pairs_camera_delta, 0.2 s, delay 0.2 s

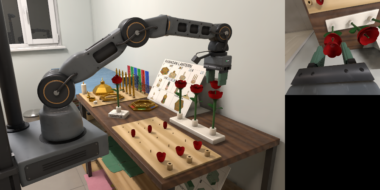R 298 -57 933, 3 96 28, -52 -23 83, 49. Base. Camera 476, -2 -96 -28

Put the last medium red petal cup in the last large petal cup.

position x=+0 y=+19 z=+7 grip=-5 | base forward=+0 left=+0 turn_left=+0.0
